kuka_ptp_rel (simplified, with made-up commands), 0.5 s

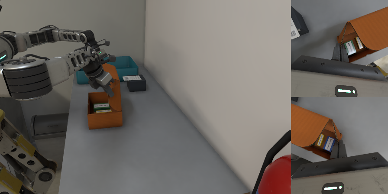R joints 99 33 -97 105 77 -64 42, 506 -44 186, 42 27 -87, 57 -82 2, 2. L joints 92 64 -87 109 84 -65 14, 502 237 185, 42 -25 -87, -54 -84 -2, 2. Torso joints 389. Base. Camera 468 -862 562, 21 88 -43, 98 -21 3

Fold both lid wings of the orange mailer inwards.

R: PTP_REL {A1 1.40, A2 -5.87, A3 -3.22, A4 2.31, A5 -11.72, A6 -6.21, A7 28.05}
R: GRIP(0.1)
L: PTP_REL {A1 0.98, A2 -4.60, A3 -3.48, A4 8.31, A5 -18.38, A6 -3.76, A7 35.90}
L: GRIP(0.0)
